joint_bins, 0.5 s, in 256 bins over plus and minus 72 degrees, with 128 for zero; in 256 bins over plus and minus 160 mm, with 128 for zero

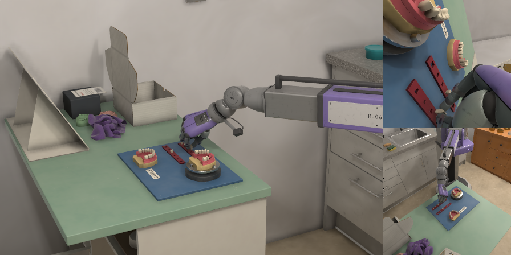R joints 38 86 137 14 -39 -68, 662 -462 37, 11 -56 -82, 98 19 0, 0, tips 15 41 122, 18 58 121, 6 37 87, -8 32 78, -18 32 71. Torso joints 599. Base. Camera 889 1336 812, -12 -92 -37, -99 14 -2

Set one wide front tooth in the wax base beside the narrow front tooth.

128 130 128 128 127 129 0 128 128 128 128 128 128 128 128 128 128 128 128 128 128 128 128 128 128 128
